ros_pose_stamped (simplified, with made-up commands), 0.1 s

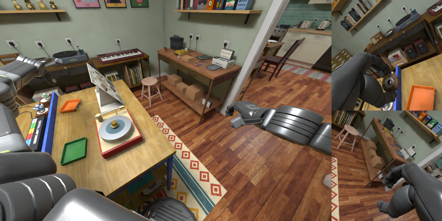R 463 -130 225, 30 6 -95, 90 32 30, 36, tips 15 21 124, 24 72 125, 6 73 125, -10 40 66, -21 39 60. L 406 895 257, 18 35 -92, -34 -85 -39, 38, tips 15 -20 124, 24 -73 125, 6 -73 125, -10 -43 56, -22 -42 51. Base. Camera 68 20 577, 69 26 -68, 34 -94 -1
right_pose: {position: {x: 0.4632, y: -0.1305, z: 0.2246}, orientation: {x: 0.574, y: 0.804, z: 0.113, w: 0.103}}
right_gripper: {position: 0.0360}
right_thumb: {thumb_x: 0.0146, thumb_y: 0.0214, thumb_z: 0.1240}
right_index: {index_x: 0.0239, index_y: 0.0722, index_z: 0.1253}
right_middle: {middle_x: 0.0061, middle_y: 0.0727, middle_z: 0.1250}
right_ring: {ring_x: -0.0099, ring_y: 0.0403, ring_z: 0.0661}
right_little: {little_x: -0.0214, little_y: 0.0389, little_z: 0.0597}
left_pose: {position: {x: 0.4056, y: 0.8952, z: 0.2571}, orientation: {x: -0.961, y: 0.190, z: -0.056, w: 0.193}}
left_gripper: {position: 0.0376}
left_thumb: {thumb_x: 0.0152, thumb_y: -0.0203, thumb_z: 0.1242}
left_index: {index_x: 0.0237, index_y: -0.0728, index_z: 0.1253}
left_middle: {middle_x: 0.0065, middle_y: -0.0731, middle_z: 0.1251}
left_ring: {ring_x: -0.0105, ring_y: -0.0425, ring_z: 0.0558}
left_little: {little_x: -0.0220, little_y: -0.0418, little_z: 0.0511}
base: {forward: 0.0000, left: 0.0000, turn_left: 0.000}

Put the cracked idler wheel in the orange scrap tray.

right_pose: {position: {x: 0.4636, y: -0.1311, z: 0.2060}, orientation: {x: 0.574, y: 0.805, z: 0.112, w: 0.103}}
right_gripper: {position: 0.0361}
right_thumb: {thumb_x: 0.0147, thumb_y: 0.0212, thumb_z: 0.1240}
right_index: {index_x: 0.0239, index_y: 0.0722, index_z: 0.1254}
right_middle: {middle_x: 0.0062, middle_y: 0.0729, middle_z: 0.1250}
right_ring: {ring_x: -0.0099, ring_y: 0.0402, ring_z: 0.0656}
right_little: {little_x: -0.0207, little_y: 0.0388, little_z: 0.0590}
left_pose: {position: {x: 0.4059, y: 0.8954, z: 0.2396}, orientation: {x: -0.961, y: 0.190, z: -0.053, w: 0.192}}
left_gripper: {position: 0.0231}
left_thumb: {thumb_x: 0.0159, thumb_y: -0.0326, thumb_z: 0.1221}
left_index: {index_x: 0.0228, index_y: -0.0667, index_z: 0.1243}
left_middle: {middle_x: 0.0065, middle_y: -0.0671, middle_z: 0.1230}
left_ring: {ring_x: -0.0107, ring_y: -0.0428, ring_z: 0.0555}
left_little: {little_x: -0.0213, little_y: -0.0408, little_z: 0.0518}
